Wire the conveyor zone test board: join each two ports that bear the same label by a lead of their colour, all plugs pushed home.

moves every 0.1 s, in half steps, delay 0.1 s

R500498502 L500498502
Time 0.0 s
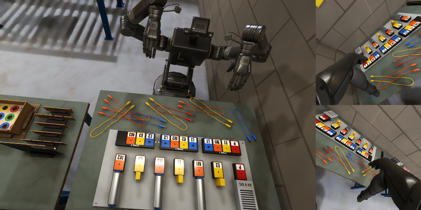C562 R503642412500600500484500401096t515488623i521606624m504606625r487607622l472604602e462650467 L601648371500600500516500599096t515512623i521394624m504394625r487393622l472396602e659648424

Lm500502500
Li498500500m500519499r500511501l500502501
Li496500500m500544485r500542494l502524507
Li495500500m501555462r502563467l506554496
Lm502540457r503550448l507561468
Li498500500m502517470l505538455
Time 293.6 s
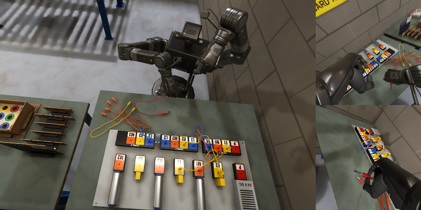C562 R532691372499600500554500416002t519534606i519556608m507545562r490543556l478542551e460671436 L548625364475597509532500595012t517472606i517434608m506457574r490459566l479461559e615636407

hold
hold
R501498504
hold
B500500506
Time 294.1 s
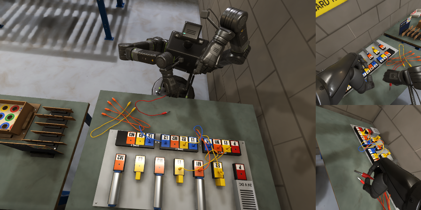C562 R532691372499600500552501415002t519534606i519556608m507545562r490543556l478542551e461671435 L548625364475597509532500595012t517472606i517434608m506457574r490459566l479461559e615636407

B500501517
B500502531
B501503543
B501503554
B501504562
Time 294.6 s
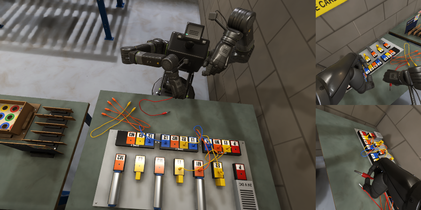C562 R543691369500600500559500419002t519534606i519556608m507545562r490543556l478542551e467671426 L559625362475597506524500597012t517472606i517434608m506457574r490459566l479461559e623636411

B500505570
B500505574
B501505578
B501504576
B501504574
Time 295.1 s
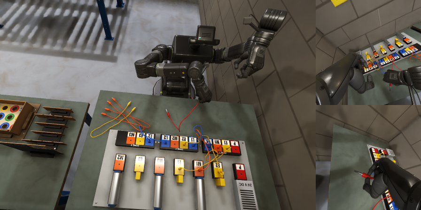C562 R581691365499600500578501437002t519534606i519556608m507545562r490543556l478542551e492671400 L598625362474596500498500600012t517472606i517434608m506457574r490459566l479461559e646636426

B500504568
B501504562
B501503552
B500503541
B500502528
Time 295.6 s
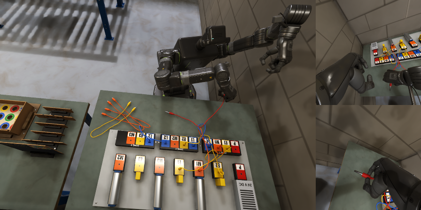C562 R615691369499600500591501458002t519534606i519556608m507545562r490543556l478542551e520671382 L632625372475596493474500597012t517472606i517434608m506457574r490459566l479461559e664636445

B500501515
hold
hold
hold
hold
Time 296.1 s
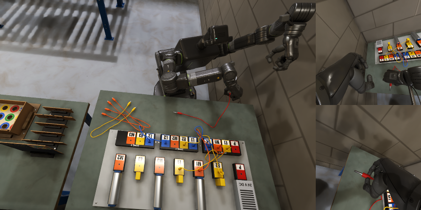C562 R622691372499600500593501463002t519534606i519556608m507545562r490543556l478542551e527671379 L639625375475597492469500595012t517472606i517434608m506457574r490459566l479461559e667636450

hold
hold
Rt499510496
hold
hold
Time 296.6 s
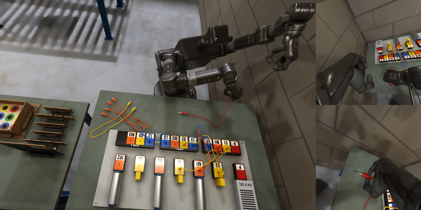C562 R622691372499600500593501463002t519534606i519556608m507545562r490543556l478542551e527671379 L639625375475597492469500595012t517472606i517434608m506457574r490459566l479461559e667636450

R505500468485502506500
R508504435471504511500
R511504417463504515500
R511502417463504517500t502513493i503487491
R511498417463504517500t502515492i503485489e533484507
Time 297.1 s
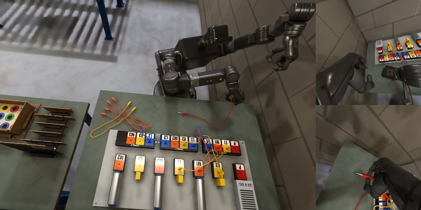C562 R623692360493598484592501461002t517534606i519556608m507545562r490543556l478542551e530669380 L639625375475597492469500595012t517472606i517434608m506457574r490459566l479461559e667636450

R511498417463504517500t502518490i504483487e533486507
R511496417463502517500t503520488i505481485e539492505
R511496417463502517500t503522486i505479483e534496505
R511498417463504515500t503523486i505478483
R510500417463504517500
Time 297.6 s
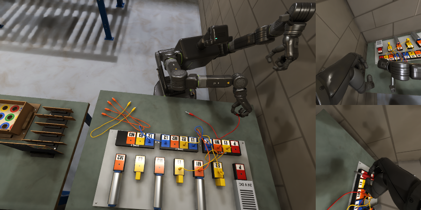C562 R626691337478586455591502458001t517535606i519556608m507545562r490543556l478542551e540666381 L639625375475597492469500595012t517472606i517434608m506457574r490459566l479461559e667636450

R510498417464504517500
R511498417464502517500
R511500419464502517500
R511502419463502517500e549516504
R511508419463504517500
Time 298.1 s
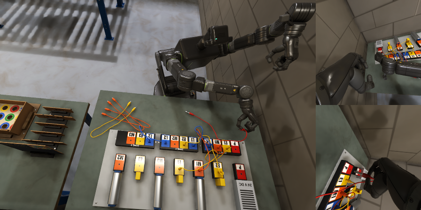C562 R628691314464564432589502455001t517535606i519556608m507545562r490543556l478542551e551669382 L639625375475597492469500595012t517472606i517434608m506457574r490459566l479461559e667636450

R510516423467502516500
R508530439475502512500
R505534460485500507500
R501528484492500504500
R498518495
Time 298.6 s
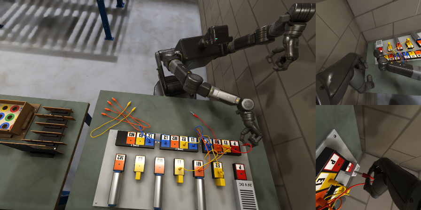C562 R631695296455541420588502452001t517535606i519556608m507545562r490543556l478542551e562676383 L639625374475597492469500595012t517472606i517434608m506457574r490459566l479461559e667636450

hold
hold
hold
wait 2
R497498503
R495498502
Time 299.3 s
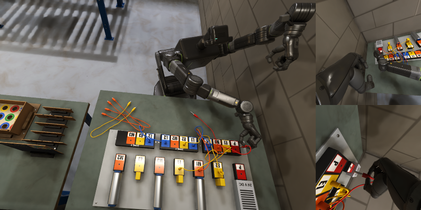C562 R631698295455539420588502452001t517535606i519556608m507545562r490543556l478542551e562677382 L639625375475597492469500595012t517472606i517434608m506457574r490459566l479461559e667636450

hold
hold
hold
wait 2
R497512501
R497528501499500497500
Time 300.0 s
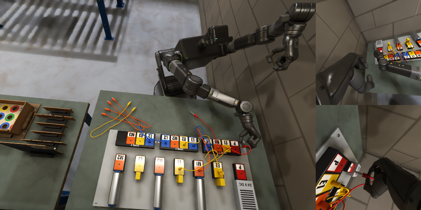C562 R630698295455539420588502452001t517535606i519556608m507545562r490543556l478542551e561677382 L639625375475597492469500595012t517472606i517434608m506457574r490459566l479461559e667636450

R498538499
R500538500e503516497
R499532502501500498500
R499524504
R497516501t504521487i505480484
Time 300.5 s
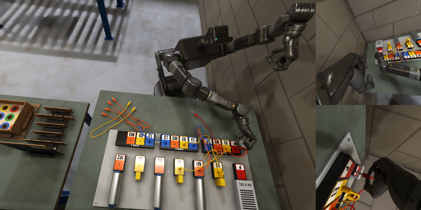C562 R631707295456540420588501452001t517535606i519556608m507545562r490543556l478542551e561680381 L639625375475597492469500595012t517472606i517434608m506457574r490459566l479461559e667636450

R497512501t503517490i504483487m500501499r500501499l500501499
R497508501t502512493i503487491m500501498r499501498
R497506501t502512494m500500499r500501499
R497502501t502515492i504485490m500500501l501500500
Rt502517490i504483488r500500501
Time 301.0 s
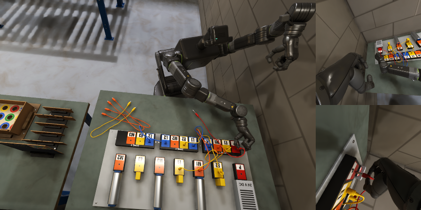C562 R630711295456540420588501452002t518534606i519556608m507546561r490544555l477543550e560682380 L639625375475597492469500595012t517472606i517434608m506457574r490459566l479461559e667636450

Rt503520488i505481486m500500501
Rt503522486i505479484
Rt503523486i505479483l500499501
hold
hold
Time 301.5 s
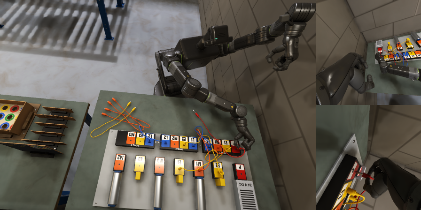C562 R630711295456540420588501452002t518535606i519556608m507546562r490544556l478542551e560682380 L639625375475597492469500595012t517472606i517434608m506457574r490459566l479461559e667636450

hold
R499500510
R497504516
R497512514
R497520508
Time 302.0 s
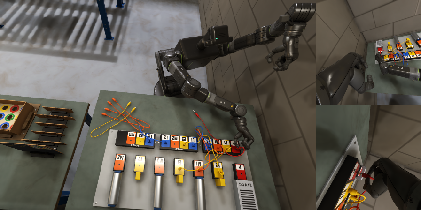C562 R630712296456540420588500452001t518535606i519557608m507546562r490544556l478542551e560682380 L639625375475597492469500595012t517472606i517434608m506457574r490459566l479461559e667636450

R499528504
R497532503
R497532503
R497536503
R499536504
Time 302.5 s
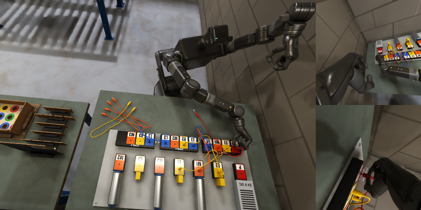C562 R630716297456539419588499452001t517536606i518557608m507546562r490544556l478542551e559684379 L639625375475596492469500595012t517472606i517434608m506457574r490459566l479461559e667636450

hold
R499516504
hold
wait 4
R497506503500500500500t504518488i505480486
R497498503t503514491i504484489
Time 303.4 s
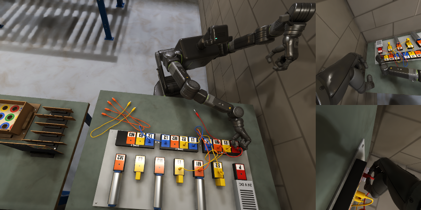C562 R630717296456540419588500452001t516536606i518557608m507546562r490544556l478542551e560686379 L639625375475597492469500595012t517472606i517434608m506457574r490459566l479461559e667636449

R497492503500500500500t503510494i503487492
R497488503t502508495i502489493
Rt501507496i502491495
Rt500506496i502492495
Rt500506497i502493496
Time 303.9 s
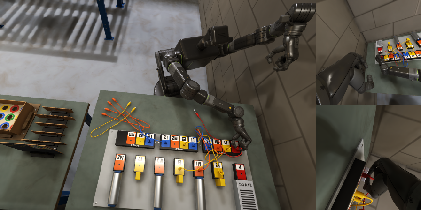C562 R630717296456540420588499452002t518535606i518557608m507546562r490544556l478542551e559685379 L639625374475597492469500595012t517472606i517434608m506457574r490459566l479461559e667636450

R497492503t499505497i501493496
hold
Ri500493496
Ri501494497
R497494503t500502499i501497498
R497496503t501500500i500499500
Rt500499500i500501500
R497498501t500498500i500501500
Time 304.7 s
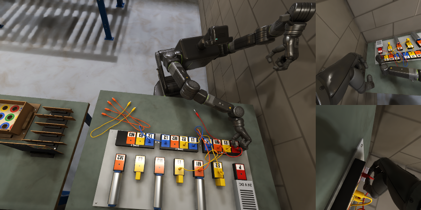C562 R630717297456540419588499452003t518534606i518558609m507546562r490544556l478542551e559685379 L639624375475597492469500595012t517472606i517434608m506457574r490459566l479461559e667636450

R505482516t500497500i500502499e509488505
R519452544t500497500i500502499e511466512
R520420560506502496500t499495500i499507499m500499504r500498503l501499503e505452516
R503406554513508492500m500499506r500499503e499452516
R470414545522514486500i499504500m500500506r500499505l501498506e480452510
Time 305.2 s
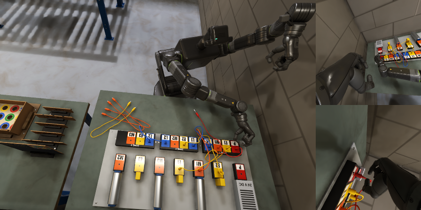C562 R633708303456541420587499451009t518530606i518562608m507545563r490543556l478541552e559679381 L639625375475597492469500595012t517472606i517434608m506457574r490459566l479461559e667636450

R440434547527516484500m500500506r500499503l500499504e453456501
R417456550530518481500m500499505r500497504l500500503e427462498
R407472555531518479500m500499504r500498503l500500502
R406484559531520479500m500499503r500499503l501499502
R407492557529520478500r500500502l501500501
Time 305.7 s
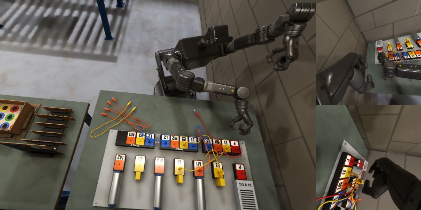C562 R618694317455564438580499440013t518527606i517566608m507544573r490540563l478540558e545667382 L639625375475597492469500595012t517472606i517434608m506457574r490459566l479461559e667636450

R407494557527520477500r500500502l501500501
R407494557527520476500
R404492558527520476500e403502511
R404492558526520475500
R406492559524520472500
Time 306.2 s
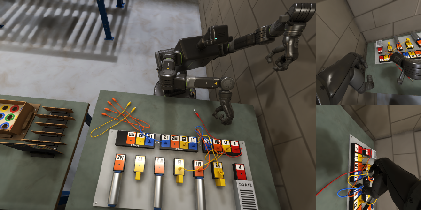C562 R595693332462585462569499427013t518527606i517566608m507543574r490540566l479539559e521667382 L639625375475597492469500595012t517472606i517434608m506457574r490459566l479461559e667636450

R406494559524520472500
R406494559522520472500
R408494557522520472500e405526537
R408494557520518471500e404530545
R408492559520518471500e406534552
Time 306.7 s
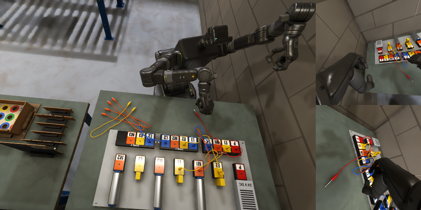C562 R572692348481597485555499417013t518527606i517566608m507543574r490540566l479539559e495672389 L639625375475597492469500595012t517472606i517434608m506457574r490459566l479461559e667636450

R408492559519520470500
R408494559519520469500
R408494557517518468500
R408492559515518467500
R418492554512518472500
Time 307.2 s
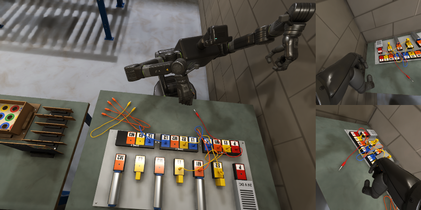C562 R549691363507600502541499409013t518527606i517566608m507543574r490540566l479539559e471684405 L639625374475597492469500595012t517472606i517434608m506457574r490459566l479461559e667636449

R437494542510514478500
R461496527507508486500
R485498512
R499498504
hold
